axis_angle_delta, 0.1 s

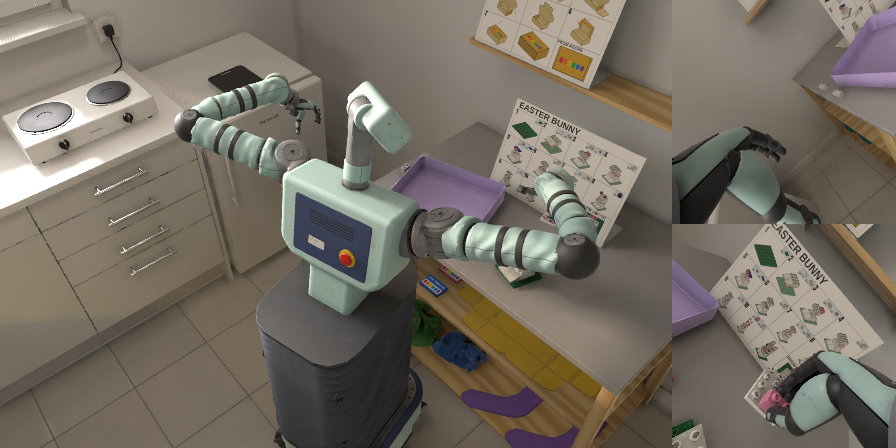R 451 -381 182, 0 0 -100, 100 -8 0, 10, tips 11 27 104, 15 49 105, 3 50 105. L 382 418 212, 0 0 -100, -98 18 0, 72, tips 13 3 104, 17 -81 105, 3 -82 106. Base. Camera -794 -644 1298, 55 46 -70, 60 -80 -5

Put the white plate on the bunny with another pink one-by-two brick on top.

right position: -0.1 -0.1 0.0; rotation: 0.86 -0.46 0.20 0.1; gripper: 0.0; thumb: 0.3 2.6 -1.1; index: 0.1 -1.9 -0.8; middle: 0.1 -0.9 -0.3
left position: -0.1 -0.1 0.1; gripper: 7.2; thumb: 0.0 0.0 0.0; index: 0.1 0.0 0.1; middle: 0.0 0.1 0.0
base: -0.6 -4.8 -5.9
